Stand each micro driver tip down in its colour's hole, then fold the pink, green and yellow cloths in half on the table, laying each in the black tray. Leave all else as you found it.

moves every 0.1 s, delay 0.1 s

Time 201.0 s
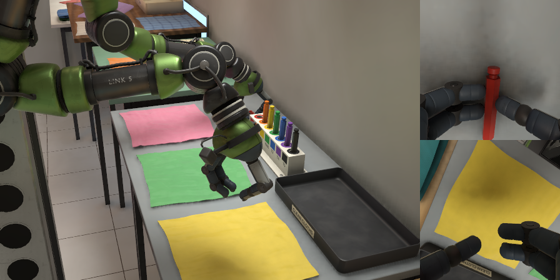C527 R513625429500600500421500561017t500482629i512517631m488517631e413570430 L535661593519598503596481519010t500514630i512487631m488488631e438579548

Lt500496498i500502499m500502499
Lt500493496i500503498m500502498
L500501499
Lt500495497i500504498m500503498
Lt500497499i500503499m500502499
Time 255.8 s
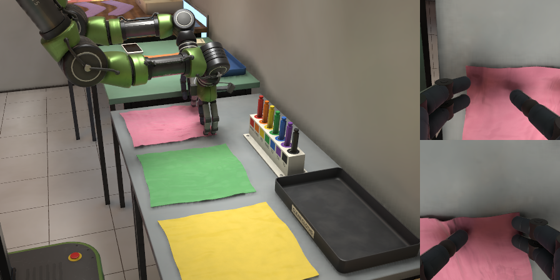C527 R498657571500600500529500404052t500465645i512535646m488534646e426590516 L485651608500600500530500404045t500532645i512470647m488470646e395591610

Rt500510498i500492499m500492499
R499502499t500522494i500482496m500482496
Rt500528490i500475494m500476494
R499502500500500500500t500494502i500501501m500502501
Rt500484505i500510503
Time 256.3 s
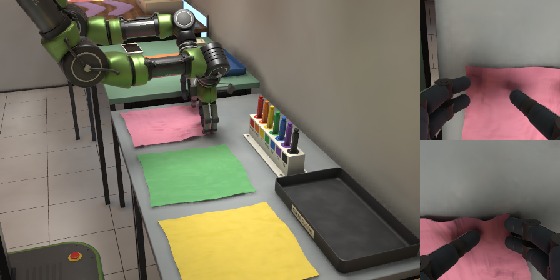C527 R498658571500600500529500404011t500488639i512517643m488517643e426590516 L485651608500600500530500404045t500532645i512470647m488470646e395591610

R499499500i500513503
Rt500491502i500511502m500511502
Rt500494501i500509502m500509502
Rt500494501i500508502m500508502
Rt500497501m500508502
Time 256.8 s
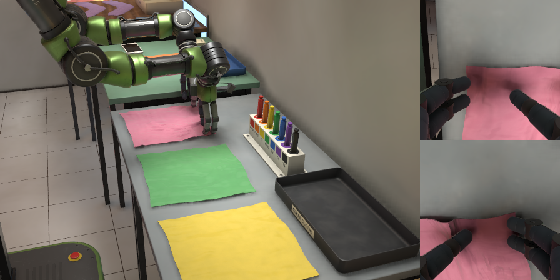C527 R498658572500600500529500404042t500469645i512528646m488528646e426590516 L485651608500600500530500404045t500532645i512470647m488470646e395591610

Ri500507501
R499502498499500500500i500507501
R499502498498500500500t500498500m500507501
hold
Rm500506501
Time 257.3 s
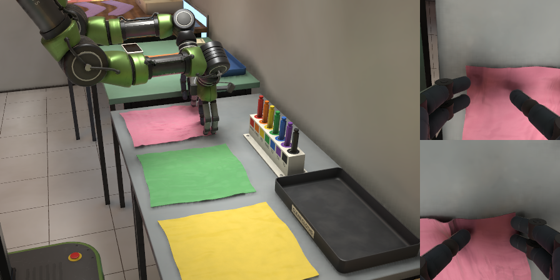C527 R498657572500600499530499404047t500468646i512534647m488532647e426590517 L485651608500600500530500404045t500532645i512470647m488470646e395591610

R499503498t500499500i500499500
Ri500496499
R499502498i500495499m500503500
hold
Rt500500501
hold
Rm500501500
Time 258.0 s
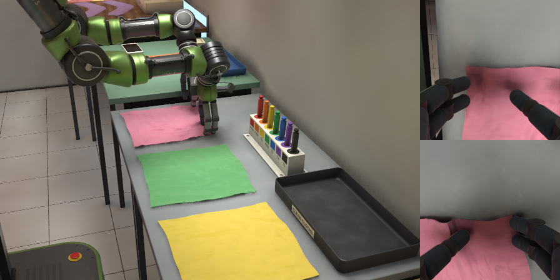C527 R498657571500600499530499404047t500468646i512531646m488534647e426590517 L485651608500600500530500404045t500532645i512470647m488470646e395591610

Rt500501500
Rm500499500
Rm500498501
R499502499498500499500
R498502499497500499500t500501500m500497500
Rm500497500
Rt500501500m500496500
Rt500501500m500498500
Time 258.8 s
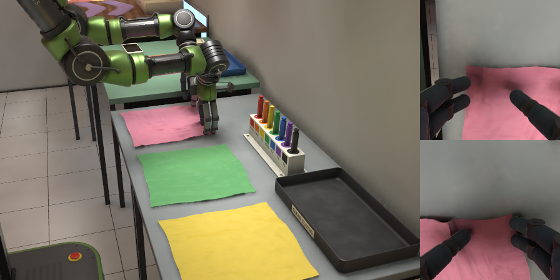C527 R498657572501600497530497405045t500469645i512530646m488530647e426590517 L485651608500600500530500404045t500532645i512470647m488470646e395591610

R499503498
hold
Rm500500499
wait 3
R499503498500500500500
R499503498501500500500
hold
hold
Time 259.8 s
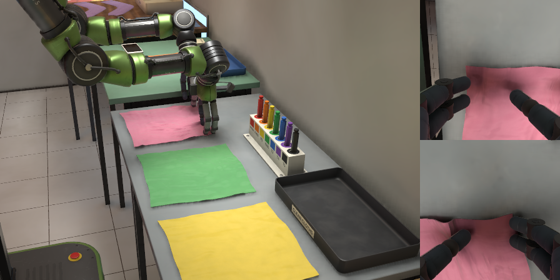C527 R498658572501600499530498405044t500469645i512530646m488530646e426590517 L485651608500600500530500404045t500532645i512470647m488470646e395591610

R499503498
hold
Rt500501501m500500501
hold
R499504498
hold
Rm500501500
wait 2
R499504498t500502500m500499500
R499504498499501500500t500510498i500493499m500493499
R499503498t500518494i500487497m500487497
Rt500522492i500484496m500483495
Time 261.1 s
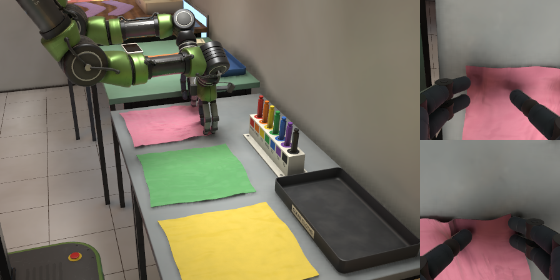C527 R498658571500600499529499404032t500477644i512525645m488528646e426590517 L485651608500600500530500404045t500532645i512470647m488470646e395591610

R498503499500500500500t500515495m500484496
Rt500504500i500495500m500491499
Rt500497504i500500502m500498502
Rt500494504i500502502m500501502
Rt500495503i500502502m500501502
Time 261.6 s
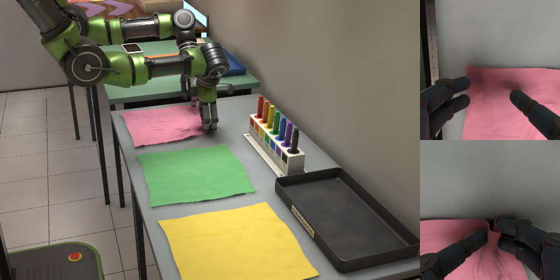C527 R498658571501600499529499404011t500487642i512516644m488515644e426590516 L485651608500600500530500404045t500532645i512470647m488470646e395591610

hold
Rt500496502m500502502
Ri500502501
hold
Rt500496502i500502501m500503502
Rt500493502i500504501m500505502
Rt500491502i500505501m500507502
Rt500490502i500505501m500508502
Rt500490502i500505501m500509502
Rt500490502i500505501m500509502
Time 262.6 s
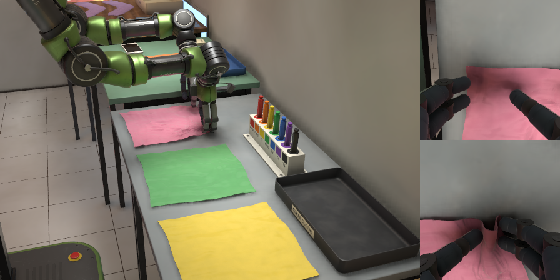C527 R498658571501600499529499404020t500482644i512520646m488517645e426590517 L485651608500600500530500404045t500532645i512470647m488470646e395591610

Rt500490502m500510502
Rt500490502i500504501m500510502
hold
Rt500491502i500503500m500509501
Rm500508502
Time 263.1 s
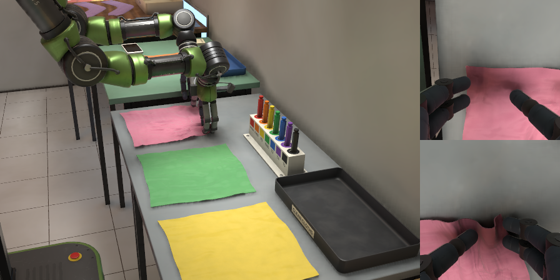C527 R498658571501600499529499404029t500477645i512523647m488522646e426590516 L485651608500600500530500404045t500532645i512470647m488470646e395591610

Rt500492502
Rt500497501i500499500m500503501
Rt500503500i500495499m500498500
Rt500507498i500492498m500495499
Rt500508498i500493498m500494499
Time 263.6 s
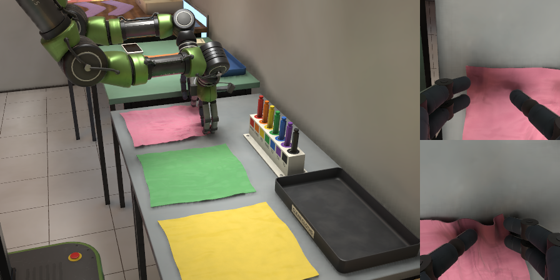C527 R498658571501600499529499404027t500479645i512521646m488523646e426590516 L485651608500600500530500404045t500532645i512470647m488470646e395591610

Rt500505498i500496499
R498503500t500501500i500499500m500496500
Rt500498501i500501501m500497500
Rt500499501i500500501m500496500
R498502500t500504499i500496499m500492499
R498501500t500508497i500493498m500489498
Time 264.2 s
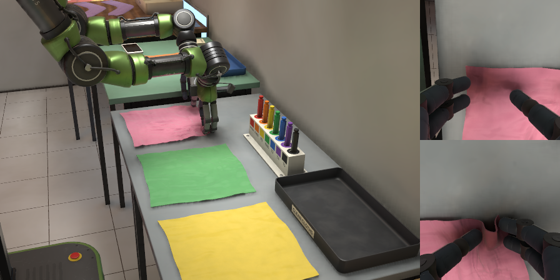C527 R498658571501600498530498404019t500483644i512518646m488522645e426590517 L485651608500600500530500404045t500532645i512470647m488470646e395591610

Rt500508497i500493498
R498500501i500495499m500490498
Rt500504499i500496499m500492498
Rt500503500m500494499
Ri500497500m500495500
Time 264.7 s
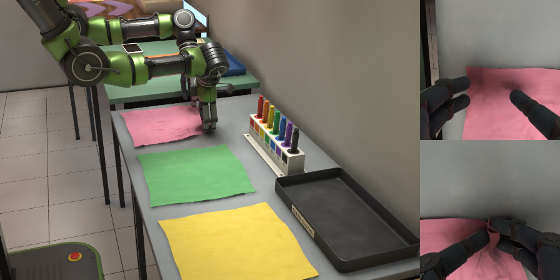C527 R498658571500600498530498404001t500492641i512510643m488511643e426590517 L485651608500600500530500404045t500532645i512470647m488470646e395591610

Rt500503500i500497500
Ri500497500m500496500
Rt500504500i500496500m500495499
Rt500504499i500496499
Ri500495499m500495499
Rt500505498m500494498
hold
Ri500495498
Rt500505498m500494498
L499500500
L500502499
L500504499
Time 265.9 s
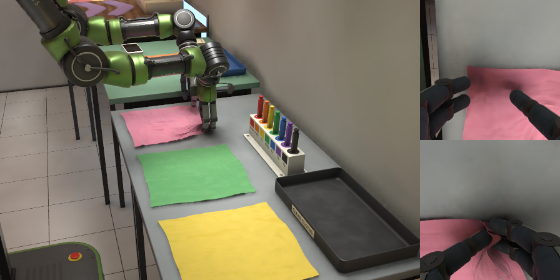C527 R498658571500600499529499404000t500494642i512508645m488509645e426590516 L485651608500600500530500404045t500532645i512470647m488470646e395591610

L501507498
L500509498
L500510498
L500510499501500500500
L500508499
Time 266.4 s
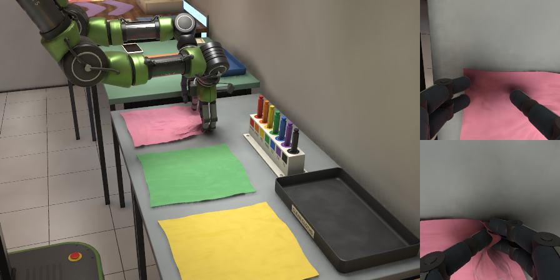C527 R498658571500600499529499404000t500494642i512508645m488509645e426590516 L486655608500600501530501404045t500532645i512470647m488470646e395591609

L500506500
hold
hold
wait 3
L499501500
L499502500
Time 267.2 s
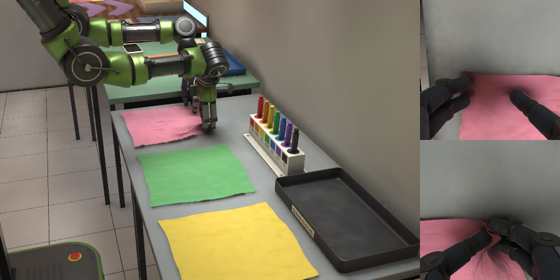C527 R498658571500600499529499404000t500494642i512508645m488509645e426590516 L486657608500600501529501404045t500532645i512470647m488470646e396590609

L499503500
L499504500
L499504499
L499505500
hold
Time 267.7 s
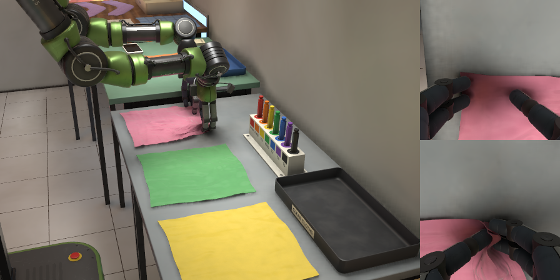C527 R498658571500600499529499404000t500494642i512508645m488509645e426590517 L486658608500600501529501404045t500531645i512469646m488470646e396590610

Rm500494498 L499504500
L499503500
Lm500500501
Lt500501501
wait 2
Ri500494498 Li500501500
hold
Lt500497500i500503500m500504500
Rt500506498m500494498 L499503499t500495500i500511500m500511500
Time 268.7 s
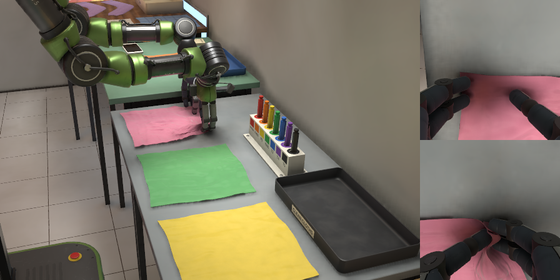C527 R498658571500600499529499404000t500494642i512507645m488509645e426590517 L486657608500600501529501404044t500531646i512470646m488469647e396590610

L500503498i500510500
L500503497t500499500i500505500m500501500
Rm500493498 L500503496t500498500m500504499
L500503496t500492498i500504499m500509498
L500503496500500500500t500488497i500508498m500514497
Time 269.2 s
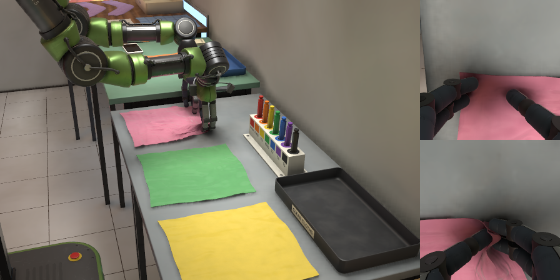C527 R498658571500600499529498404000t500494642i512507645m488509645e426590517 L486657607500600502530502404035t500526645i512479646m488470647e396590609

Rm500493497 L500503496t500488496i500509497m500514497
L500503496t500490497i500507498m500513497
L499502496t500494498i500506499m500511498
L499502497t500496500
hold
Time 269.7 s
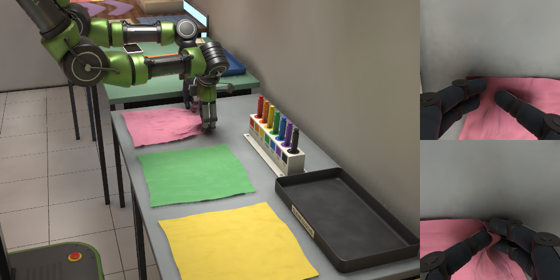C527 R498658571500600498529498404000t500494642i512507645m488509645e426590517 L487658606500600502530502405009t500512641i512489644m488484644e397590609

Lt500509504i500491503m500496503
R499499500 L499499500i500489503m500495503
Lt500509503i500488503m500494503
Lt500506502i500490502
Lt500505502m500494503
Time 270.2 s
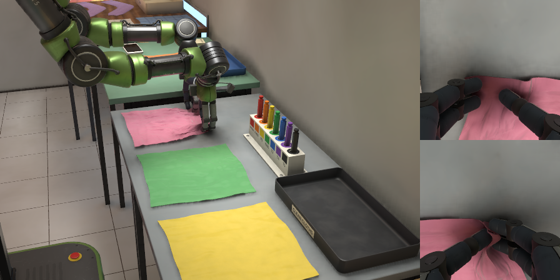C527 R498658571500600499529499404000t500494642i512507645m488508645e426590516 L487658606500600502530502405021t500520645i512481646m488482646e397590609

Lm500494502
Li500496501m500494502
Li500497501
Lt500503501i500498501
R500500499 Lt500512500i500491500m500486501
Lt500518500i500485500m500479500
R500499498 L498501499t500519500i500484500m500478500
